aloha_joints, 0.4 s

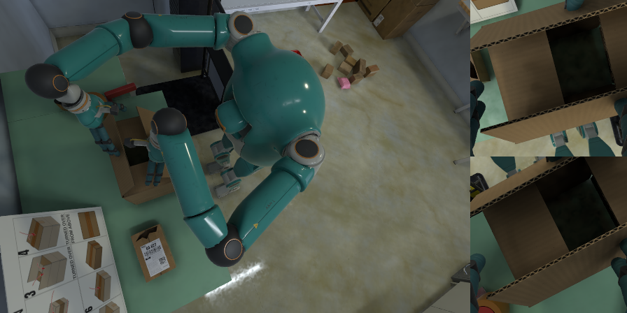R joints 98 35 -55 63 102 -112 -12, 505 -71 250, -31 12 -94, 42 91 -2, 126, tips 0 -76 145, 12 79 144, -12 74 146. L joints 94 47 -53 115 84 -101 157, 435 58 257, 26 -7 -96, -32 -95 -1, 126, tips 0 78 144, 12 -74 147, -12 -75 146. Torso joints 467. Base. Camera 416 304 931, -31 -23 -92, -90 39 21
[1.643, 0.822, -0.919, 2.009, 1.466, -1.770, 2.740, 1.00, 0.000, 0.078, 0.144, 0.012, -0.074, 0.147, -0.012, -0.075, 0.146, 1.711, 0.609, -0.960, 1.095, 1.780, -1.960, -0.201, 1.00, 0.000, -0.076, 0.145, 0.012, 0.079, 0.144, -0.012, 0.074, 0.146, 0.467, 0.000, 0.000, 0.000]

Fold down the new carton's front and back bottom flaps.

[1.768, 0.822, -1.123, 1.980, 1.406, -1.712, 2.736, 0.92, 0.000, 0.065, 0.149, 0.012, -0.074, 0.147, -0.012, -0.075, 0.147, 1.793, 0.615, -1.174, 1.119, 1.928, -1.942, -0.228, 0.91, 0.000, -0.076, 0.145, 0.012, 0.057, 0.152, -0.012, 0.074, 0.146, 0.467, 0.000, 0.000, 0.000]
